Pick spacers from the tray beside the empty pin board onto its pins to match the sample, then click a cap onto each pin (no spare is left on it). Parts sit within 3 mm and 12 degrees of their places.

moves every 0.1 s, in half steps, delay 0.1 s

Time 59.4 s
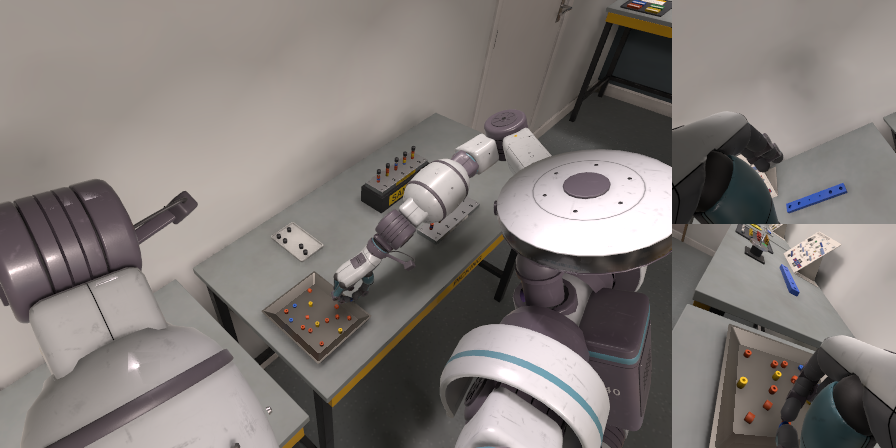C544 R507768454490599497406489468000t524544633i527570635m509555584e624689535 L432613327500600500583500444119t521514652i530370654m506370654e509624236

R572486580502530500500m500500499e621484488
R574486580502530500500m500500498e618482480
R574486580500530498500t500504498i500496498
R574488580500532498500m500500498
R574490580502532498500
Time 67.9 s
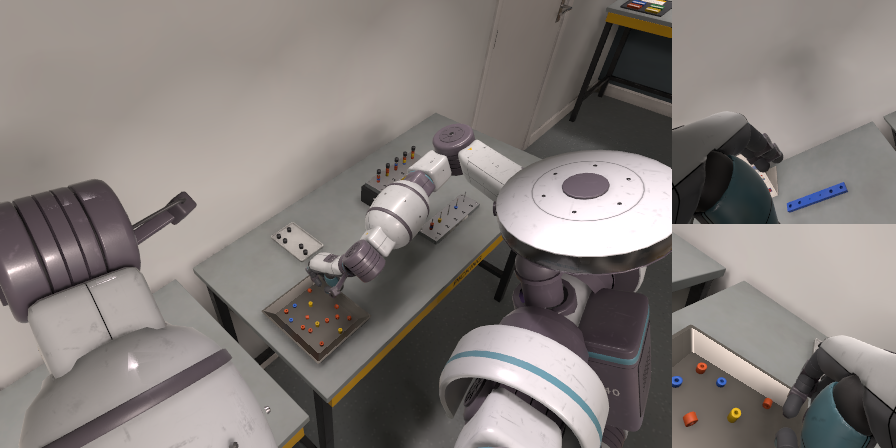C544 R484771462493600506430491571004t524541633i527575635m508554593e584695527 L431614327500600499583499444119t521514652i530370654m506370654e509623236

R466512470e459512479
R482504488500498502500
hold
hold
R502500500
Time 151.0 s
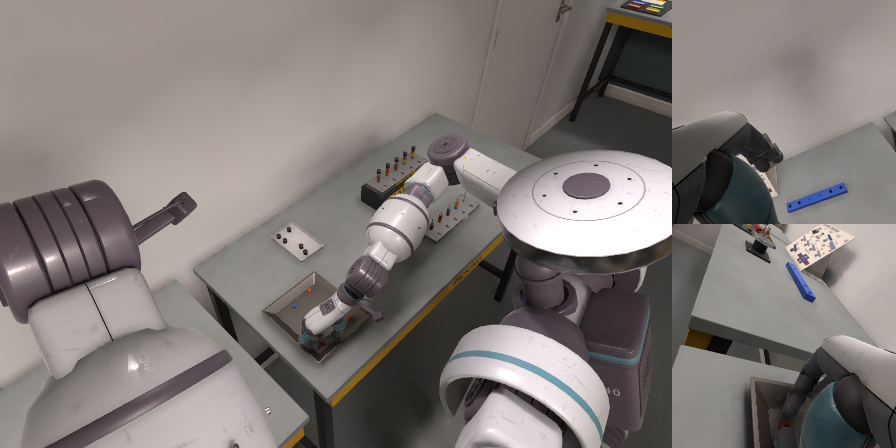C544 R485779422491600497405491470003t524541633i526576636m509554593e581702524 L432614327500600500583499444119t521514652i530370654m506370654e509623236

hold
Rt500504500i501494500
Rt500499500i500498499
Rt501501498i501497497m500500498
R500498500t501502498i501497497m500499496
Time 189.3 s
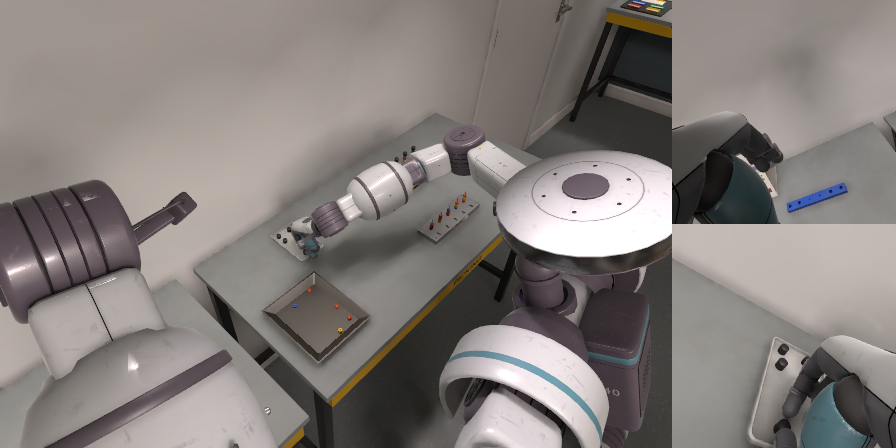C544 R471778507499600501443499582003t524541633i527575636m509554593e591697529 L431614327500600500583499444119t521514652i530370654m506370654e508624236

Rt500499500i500499499
Rt500501499i500497498m500500499
Rm500500497
R500494500t501504498i501496498m500499496
R502484502m500500496
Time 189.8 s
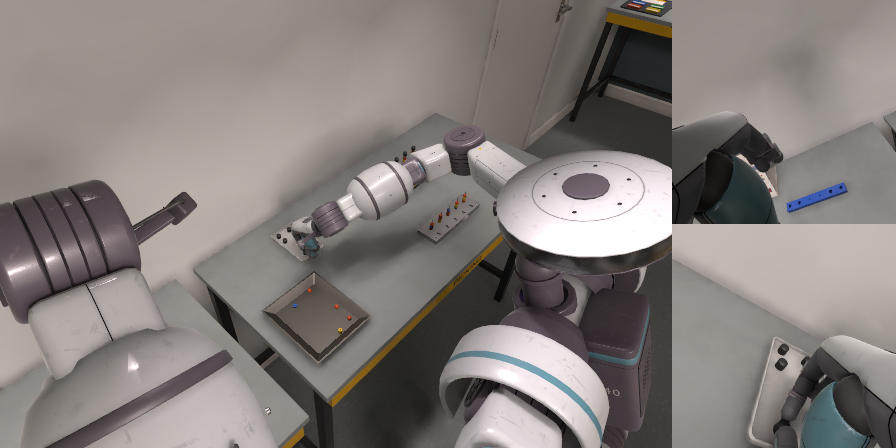C544 R471778507499600501443499582000t524542633i527571635m509554592e591697529 L432614327500600500583499444119t521514652i530370654m506370654e508624236

R510474503m500500496
R523470505t500505498m500500497
R552470512i500495498m500500497
R579474519t500506498m500500497e575476519
R597478523e593476519
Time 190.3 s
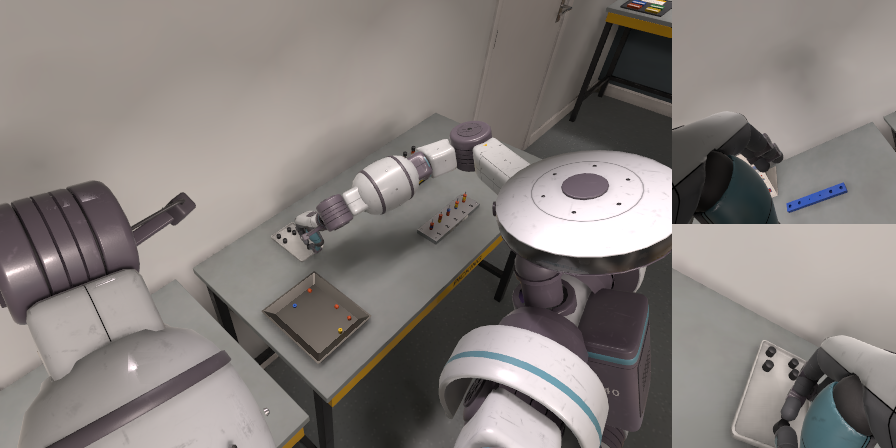C544 R476772509499600501443499582000t524542633i527571635m509554586e598694531 L431614327500600500583499444119t521514652i530370654m506370654e509624236

R601480522t501508497i501493497m500500497e601480516
R603484522e606484512
R603486522498502498500m500501497e607482506
R603486522e611480501
R603488522e610482495
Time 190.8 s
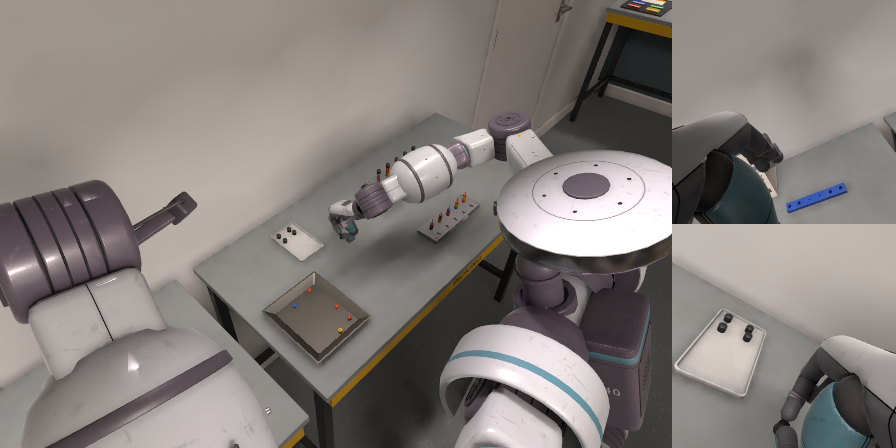C544 R503767515499600501443499582000t524543634i527571636m509554582e626689535 L432614327500600500583500444119t521514652i530370654m506370654e509624236

R603490522m500501498e609482489
R603490522
R605490522500502500500
R606490524
R604492524
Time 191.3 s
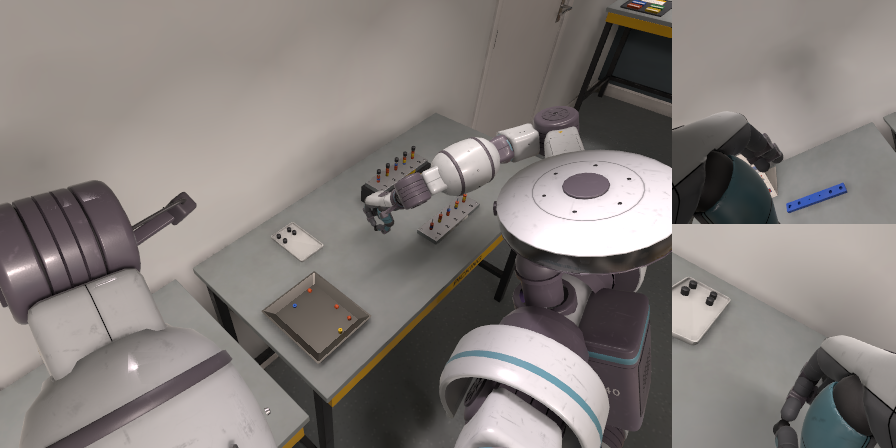C544 R532764521499600501444499583000t524543634i527571636m509556579e657684531 L431614327500600500583500444119t521514652i530370654m506370654e508624236

R603492522
R603494522
R603494522
R599494521500502498500
R591496520
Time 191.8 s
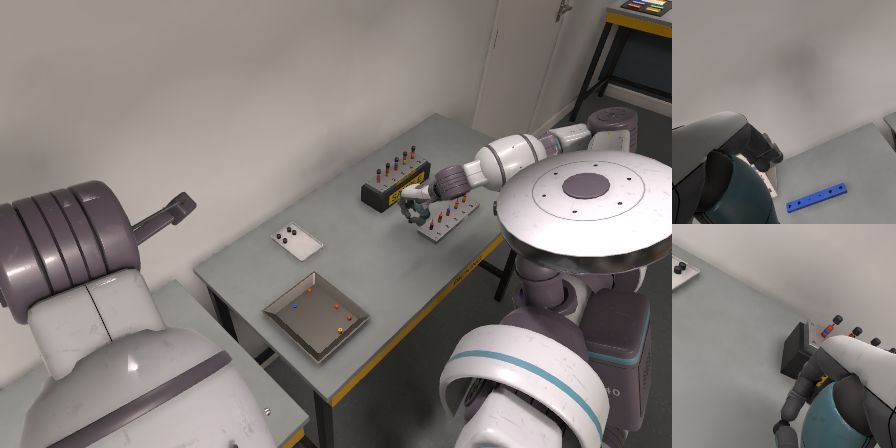C544 R560762527499600501444499583000t524543634i527571636m509556579e688678518 L432614327500600500583500444119t521514652i530370654m506370654e508624236

R568502516e567486452
R544504511
R519502506
hold
R498500500
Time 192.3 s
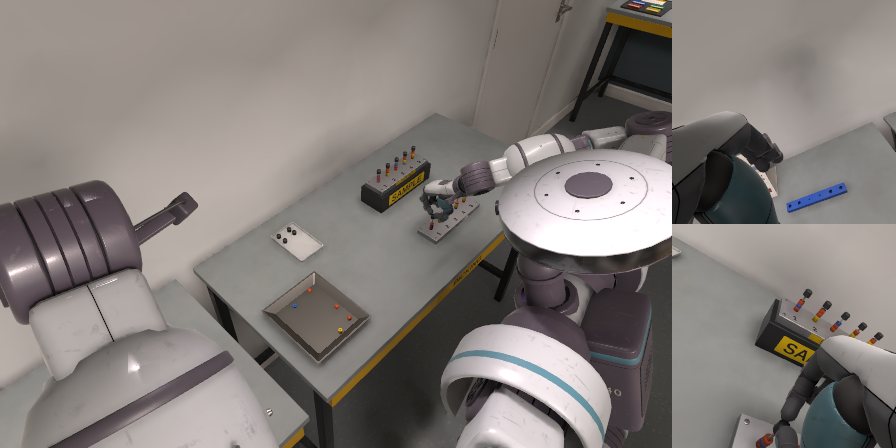C544 R576762530499600501445499583000t524543634i527571636m509556579e703674507 L432614327500600500583499444119t521514652i530370654m506370654e509623236

hold
hold
R500504500
R500510500
R500512502
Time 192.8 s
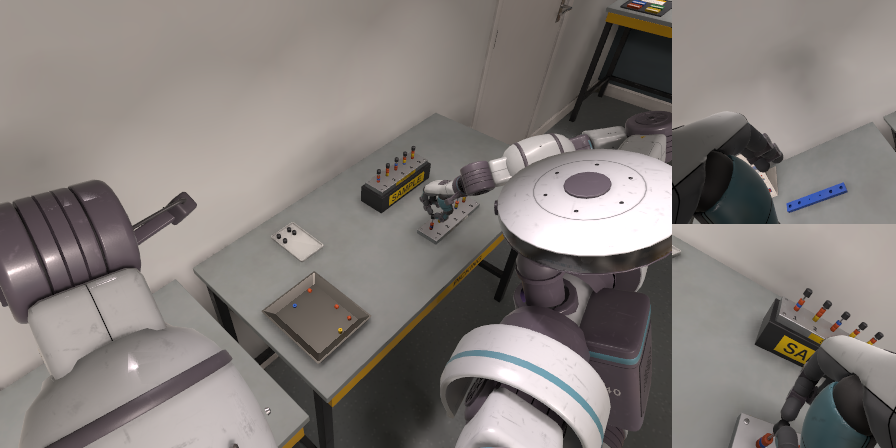C544 R576762530499600501445499584000t524543634i527571636m509556579e703674507 L432614327500600500583499444119t521514652i530370654m506370654e509623236

R500512502
R500512500
R500510500
R500510500t502508496
R500512500
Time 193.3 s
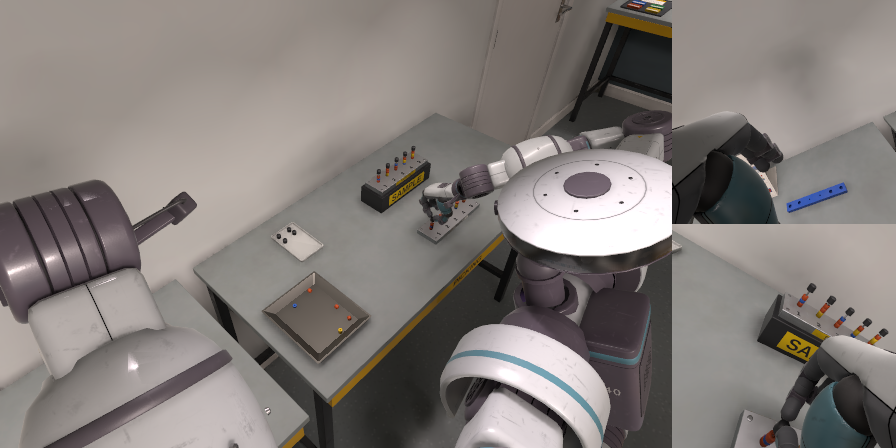C544 R576765531499600501445499583000t524543634i527571636m509556579e702674508 L432614327500600500583499444119t521514652i530370654m506370654e509623236

R500514500
R500516500
hold
hold
R500508500t501507498
R500502500t501506499i501494498
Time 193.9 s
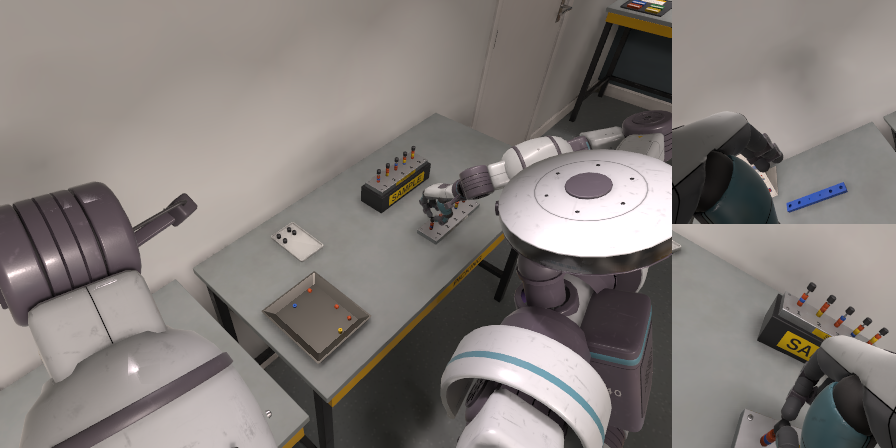C544 R576765531499600501445499584001t524542632i527571635m509556579e702674508 L432614326500600500583500444119t521514652i530370654m506370654e508623236

R500500500t501505499
R500498500t501504499i501496499
R500498500m500500501
Rm500500502
Rm500499503
Rt500503498i500497498
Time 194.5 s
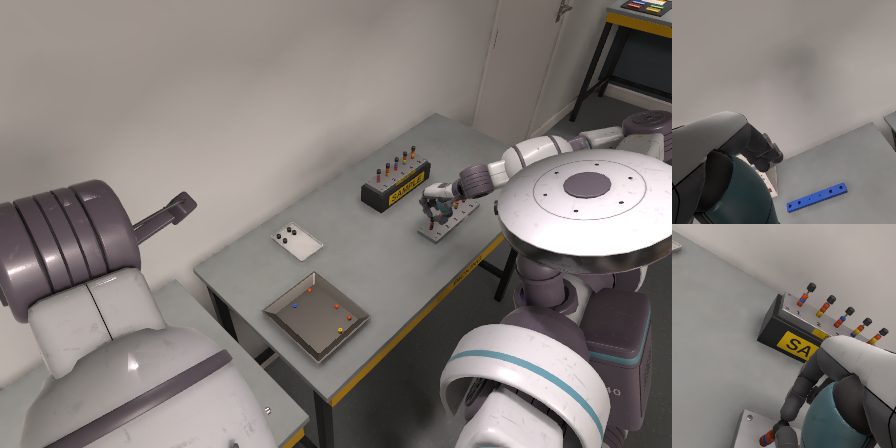C544 R576765531499600501445499584000t524542634i527571636m509556580e702674508 L432614327500600500583499444119t521514652i530370654m506370654e509623236

Rt500502499i500498499
Rt500501500i500499500m500501499
Rt501500500i501500500
Rt500499500i500501500
Rt500498500i500502500
hold
Rt500496500i499506500m500499505
Ri499505499m500500507
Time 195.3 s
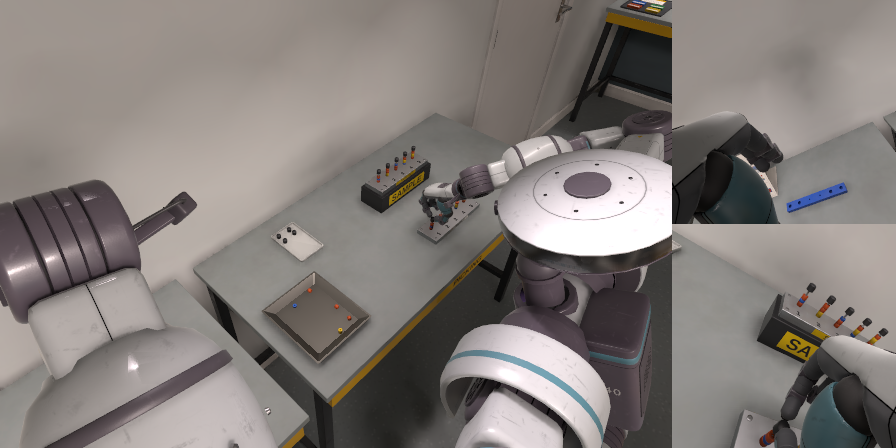C544 R576765531499600501445499584003t524541634i527573636m509556581e702674508 L432614327500600500583499444119t521514652i530370654m506370654e509623236

Rt500499499m500500507
Rm500500507
hold
Rm499499504
R500498500
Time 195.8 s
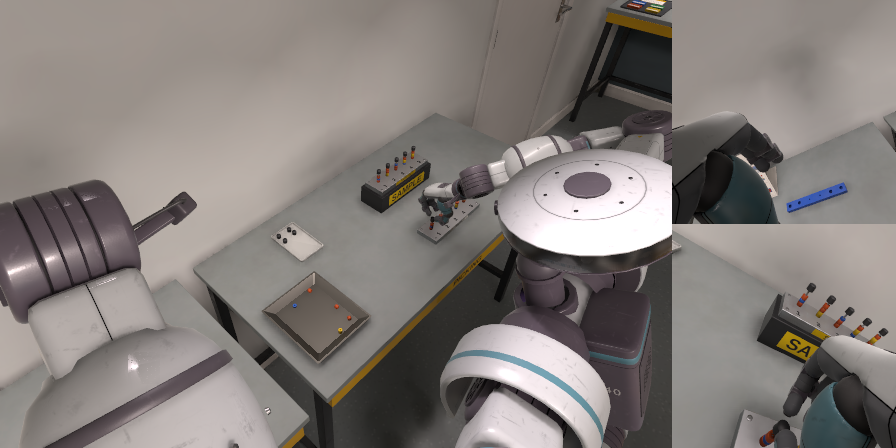C544 R576765531499600501445499584007t524539633i526577635m509555591e702674508 L432614327500600500583499444119t521514652i530370654m506370654e509623236

R498488500
R492478499
R470478498500498500500
R441484495500494500500
R417494494500488500500
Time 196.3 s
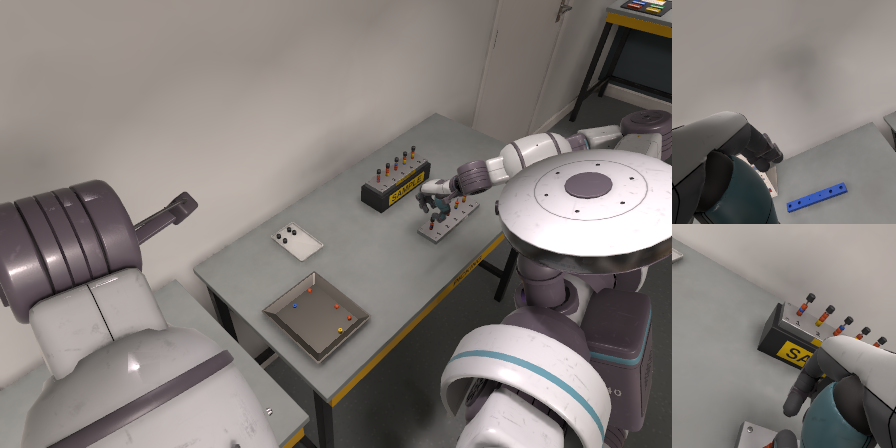C544 R572761530499600501444499583006t524539633i526577635m508554593e701674509 L432613326500600500583500444119t521514652i530370654m506370654e509623236

R401500496502484502500
R395504494502482502500
R394504492502482502500
R396506492502482502500
R398508492502480504500
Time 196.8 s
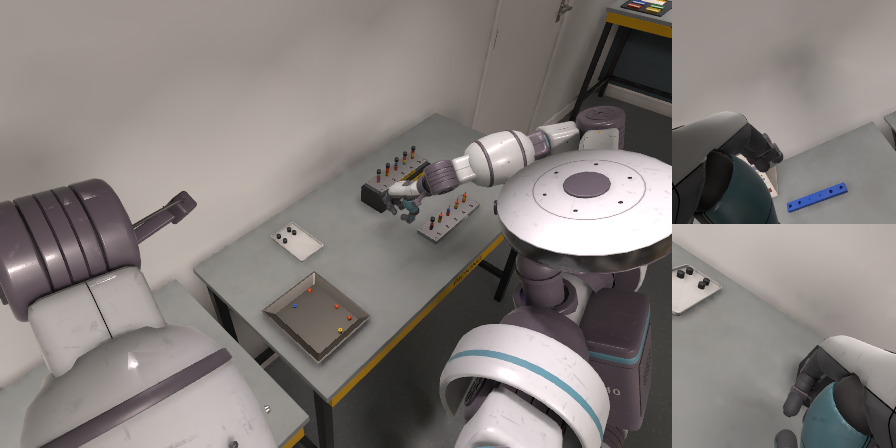C544 R544761528499600502432498573006t524539633i526577635m508554593e679680523 L431614327500600499583499444119t521514652i530370654m506370654e509623236

R396508492502480504500e411512535
R396508492502482504500
R395508494502482504500
R397510494500482504500
R398512492500482504500
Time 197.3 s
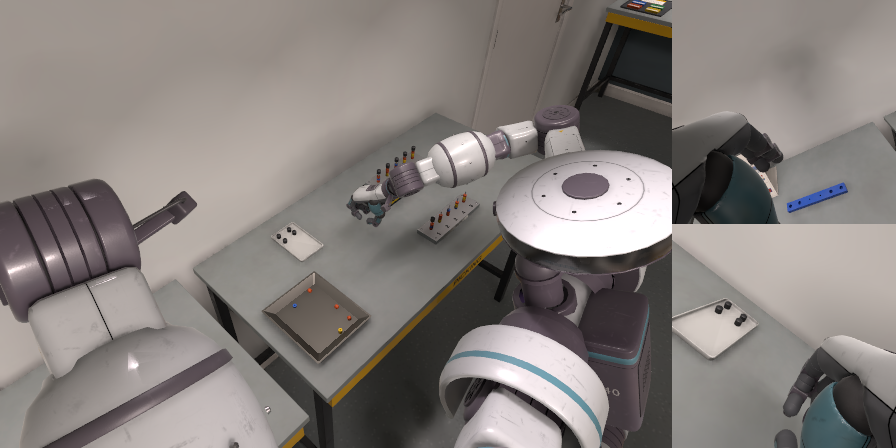C544 R516763527496600503420495560006t524539633i526577635m508554593e653684532 L431613327500600499583499444119t521514652i530370654m506370654e509623236

R398512492502482504500e409510513
R396512492502482504500
R397512494502482504500
R397516494500480504500
R397516494500480504500e409510497
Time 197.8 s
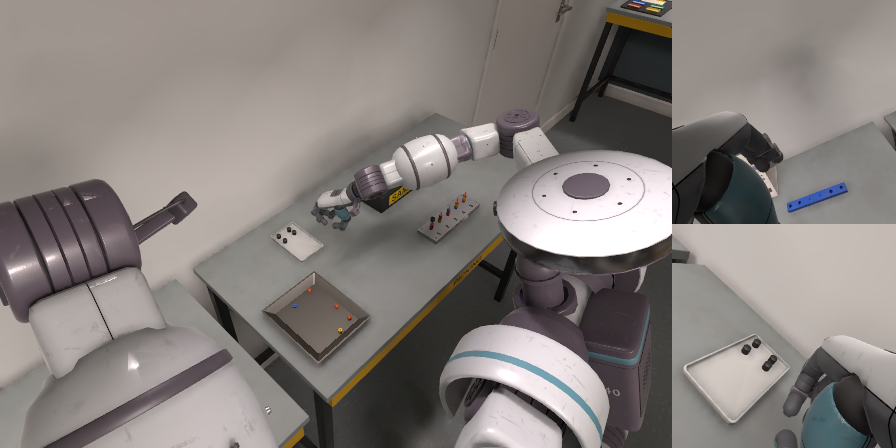C544 R488766524494600503411493545006t524539633i526577635m508554593e628687535 L431614327500600499583499444119t521514652i530370654m506370654e509623236

R399514494500482504500e409506493
R401514494502482504500e412506490
R405516493502484504500e416512486
R413518494500486504500e424512485
R433514498
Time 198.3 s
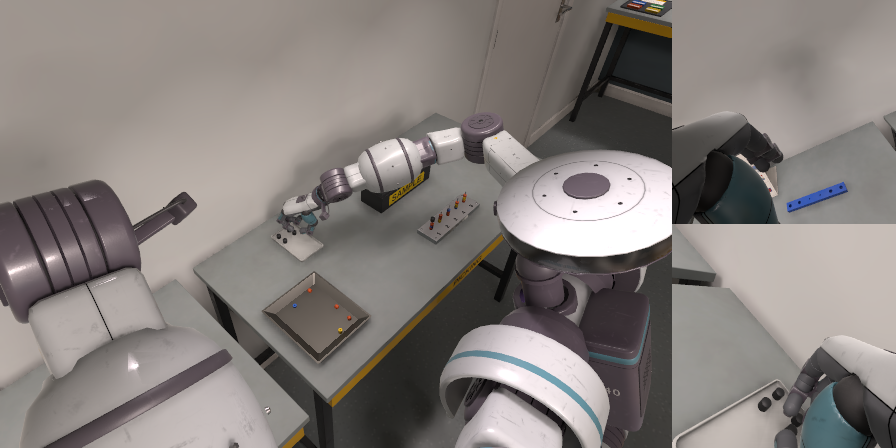C544 R460770522492600503405491530006t524539633i526577635m508554593e603689533 L431614327500600499583499444119t521514652i530370654m506370654e509623236

R460514499500498502500
R482506500
hold
hold
hold
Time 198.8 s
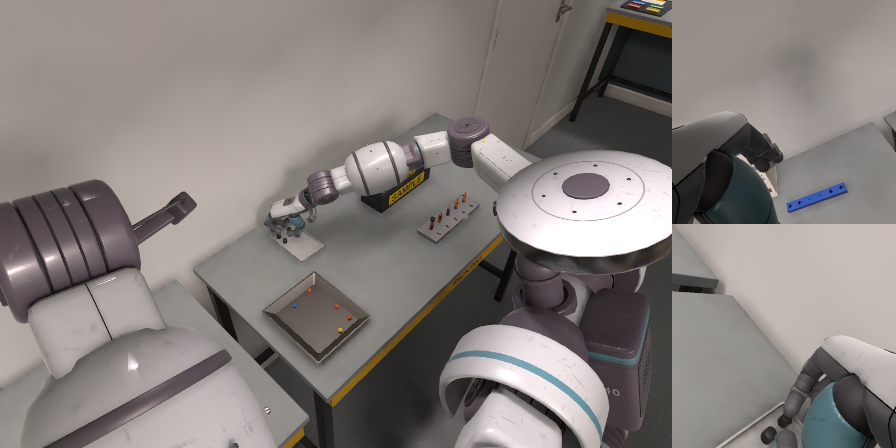C544 R453772522491600503404490528006t524539633i526577635m508554593e593691530 L432614327500600500583499444119t521514652i530370654m506370654e508624236

R500512496
R497524492
R497528492
R500522498
hold
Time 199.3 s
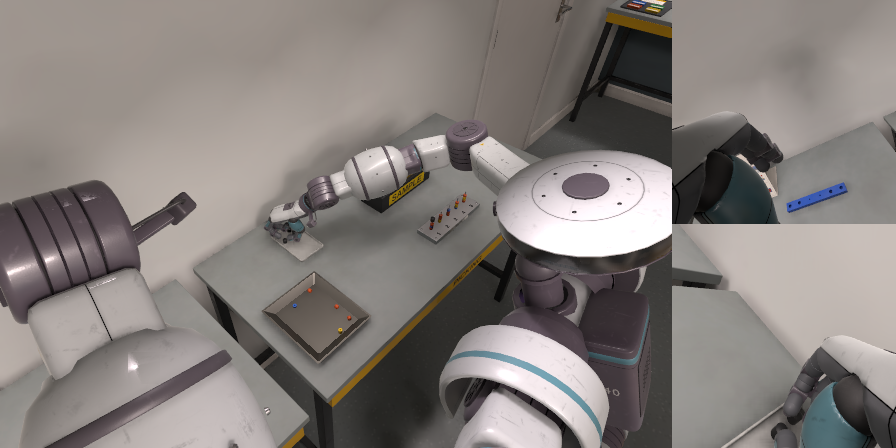C544 R452777521491600503404490528006t524539633i526577635m508554593e593693530 L431614327500600500583499444119t521514652i530370654m506370654e508624236

hold
R500498500
hold
Rt500501500i500498500
Rt500505500i500495500
hold
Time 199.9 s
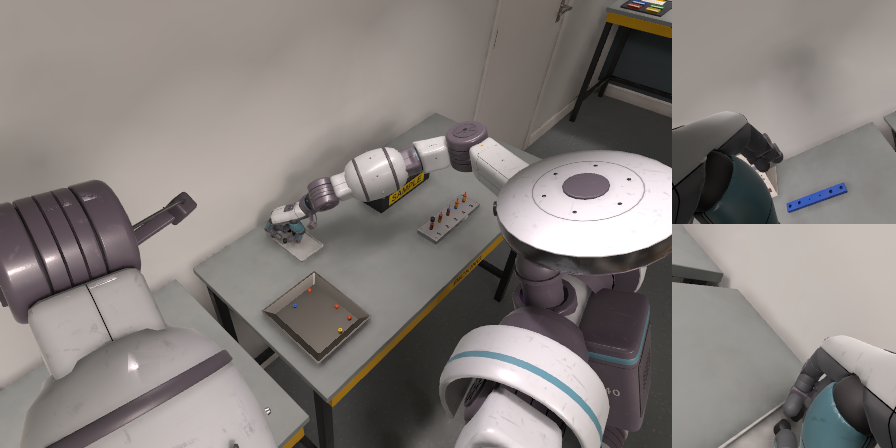C544 R452778521491600503404490528005t524539633i526577635m508554593e593694530 L431614327500600500583499444119t521514652i530370654m506370654e509624236

Ri500495500
Rt501503500i501495500
Rt500499500i500499500
Rt501500499i501498498m500500499
R500502500t501503498i501496497m501500496
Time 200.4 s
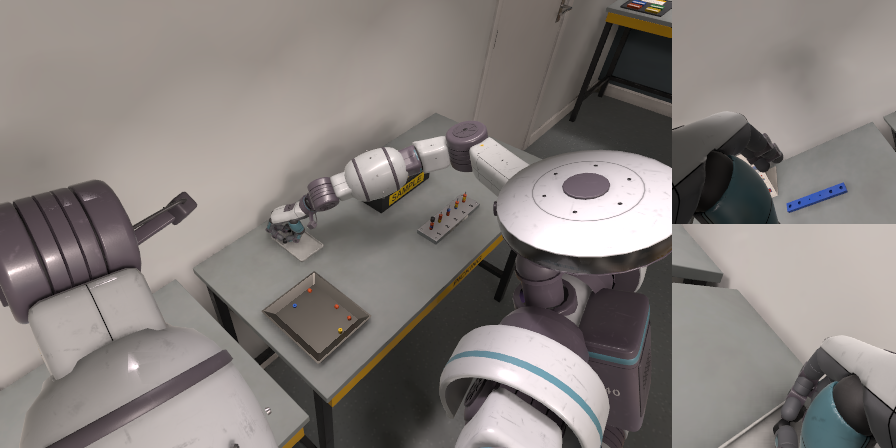C544 R452778521490600503404490528000t524543633i527572636m508554593e593694530 L432614327500600500583499444119t521514652i530370654m506370654e509624236

R500500500t501506497i501494497
R500492500m500500496
R502484500t501507497m500500496
R508472503i501494497m500500496
R523466503500502500500m500500496e523478509
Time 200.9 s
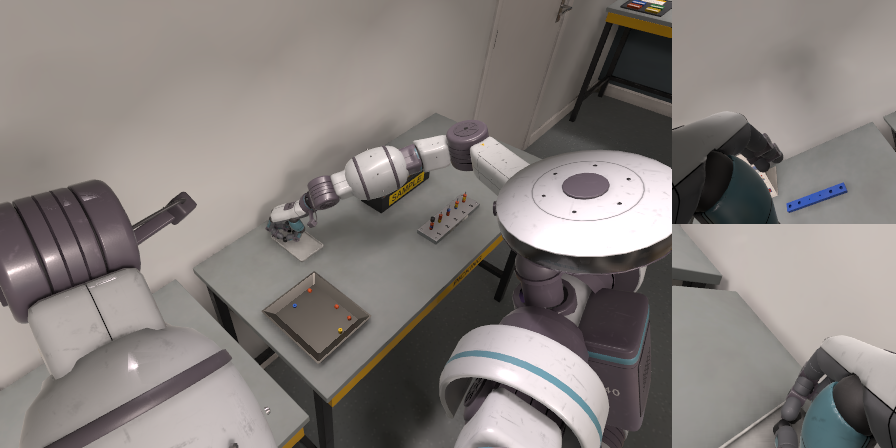C544 R453775521491600503404490528000t524543633i527571635m509554587e593694530 L431614327500600500583499444119t521514652i530370654m506370654e508624236

R551464508500506500500m500500496e550476514
R580468511500510500500e579480519
R598474515500514500500m500500496e593486517
R606480514498516498500e598490515
R607482516498518498500e598492509
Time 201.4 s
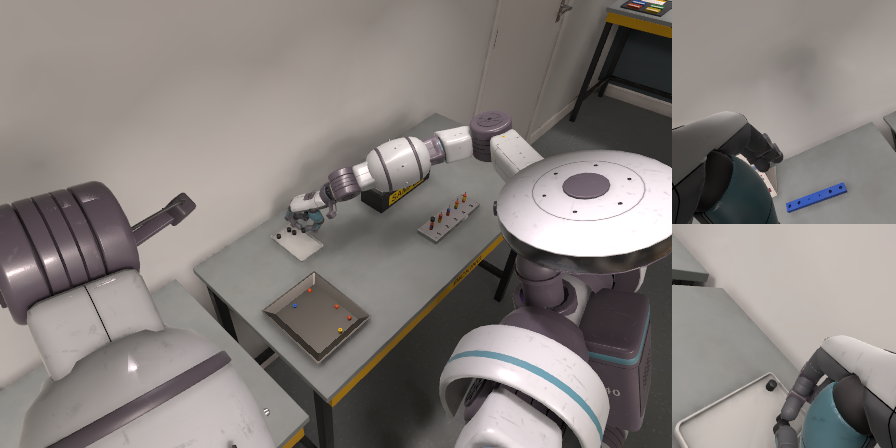C544 R471767523490599504407489536000t524543633i527571635m509554581e609689534 L432614327500600500583499444119t521514652i530370654m506370654e508624236

R606488514500518498500m500502498e599490504
R606488514500518500500e601486500
R608490513500518498500
R609492515500518498500
R607492516500516498500
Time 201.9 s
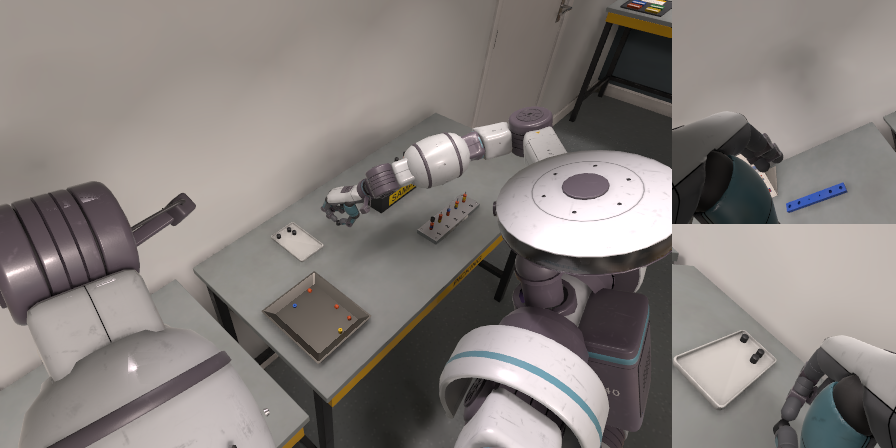C544 R500763527491599505415489551001t524543633i527571635m509556578e637686535 L431614327500600500583499444119t521514652i530370654m506370654e508624236

R609494515500516498500
R608494513498518498500
R609494515500518498500
R607496516500518498500
R607498516500518498500
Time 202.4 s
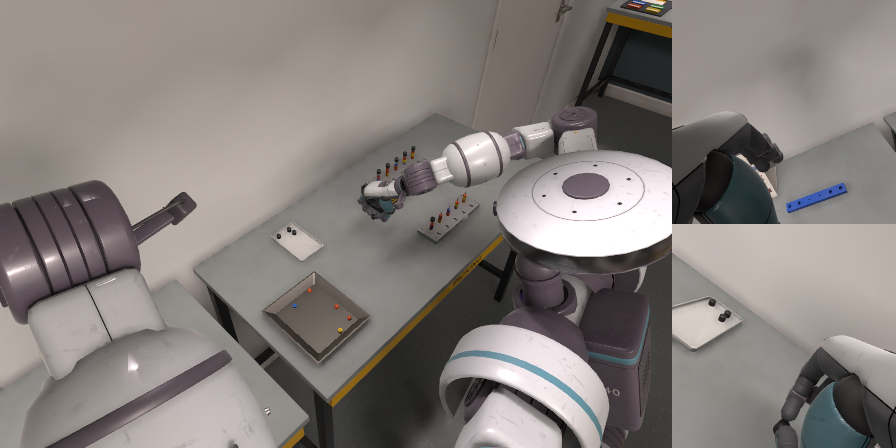C544 R530762532492599506424489564001t524543633i527571635m509556578e664683529 L432614327500600500583500444119t521514652i530370654m506370654e508624236

R606496514500518498500
R608496513500518498500
R609496515500518498500
R606498514498516498500
R604500514498516500500e584478440
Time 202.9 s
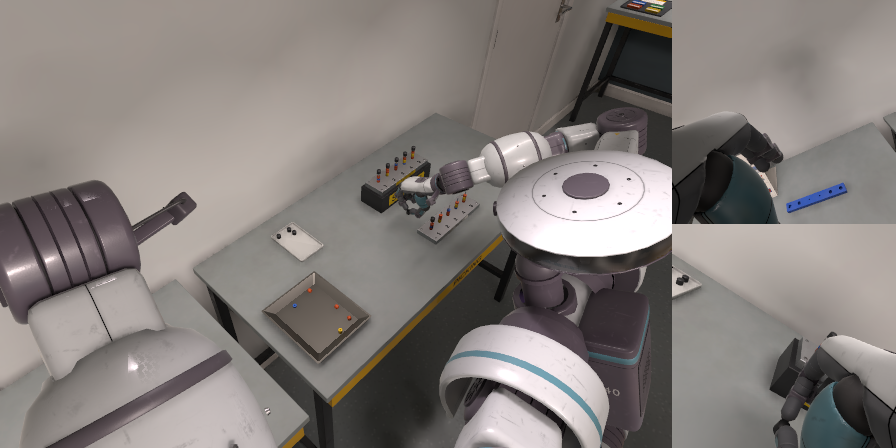C544 R559761536493599507436490576001t524543633i527571635m509556578e689677517 L432614327500600500583500444119t521514652i530370654m506370654e508624236

R602500514500516500500e579482436
R594502513500514498500e571482439
R572506510500508498500e553486452
R545506507
R521502504
